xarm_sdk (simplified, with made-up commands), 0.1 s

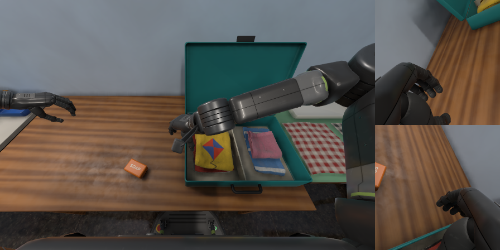R 351 23 183, 0 0 -100, 70 71 -1, 90, tips 15 -6 124, 21 99 125, 4 99 125, -13 100 122, -28 99 105. L 451 506 202, 12 -17 -98, -58 79 -21, 36, tips 15 -21 124, 21 -72 125, 4 -72 125, -13 -73 122, -28 -74 110. Base. Head 0 48. Camera 102 3 587, 62 0 -78, 0 -100 0
right.set_servo_cartesian([350.7, 23.2, 183.0, -179.7, -0.1, 135.4])
right.set_gripper_position(798)
right.move_thumb(15.0, -5.8, 124.2)
right.move_index(21.5, 99.5, 125.3)
right.move_middle(4.0, 99.3, 125.2)
right.move_ring(-12.9, 99.5, 121.8)
right.move_little(-27.6, 98.5, 105.4)
left.set_servo_cartesian([450.8, 506.3, 201.8, -167.9, 0.1, -143.7])
left.set_gripper_position(317)
left.move_thumb(14.8, -21.3, 124.0)
left.move_index(21.2, -72.1, 125.3)
left.move_middle(4.2, -72.1, 125.2)
left.move_ring(-12.9, -72.7, 121.7)
left.move_little(-27.9, -74.4, 109.5)
base.move(0.0, 0.0, 0.0)
head.move(0.0, 48.0)

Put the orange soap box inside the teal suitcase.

right.set_servo_cartesian([341.9, 57.7, 177.8, -180.0, 0.0, 138.7])
right.set_gripper_position(829)
right.move_thumb(15.1, -7.1, 124.2)
right.move_index(21.5, 101.3, 125.3)
right.move_middle(4.1, 100.8, 125.2)
right.move_ring(-12.9, 101.5, 121.8)
right.move_little(-27.7, 100.5, 104.7)
left.set_servo_cartesian([450.7, 506.4, 202.1, -167.9, 0.0, -143.7])
left.set_gripper_position(318)
left.move_thumb(15.0, -21.7, 124.0)
left.move_index(21.2, -71.7, 125.2)
left.move_middle(4.3, -71.3, 125.2)
left.move_ring(-12.9, -72.2, 121.6)
left.move_little(-27.9, -74.3, 109.5)
base.move(0.1, 0.0, 0.0)
